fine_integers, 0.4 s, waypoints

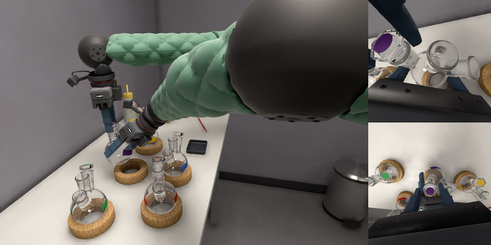R 1039 -2 194, 0 -2 -100, 38 -93 2, 43. L 1038 -17 92, 69 22 -69, -13 -90 -41, 84. Camera 664 521 463, 25 -88 -41, -96 -26 -3
103902,-166,19389,30647,6006,-135,4319,103815,-1680,9192,-25803,3904,-10024,8450

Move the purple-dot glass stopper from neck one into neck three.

103883,-128,19329,30645,6009,-131,1119,103780,-1688,9270,-25797,3903,-10035,6642
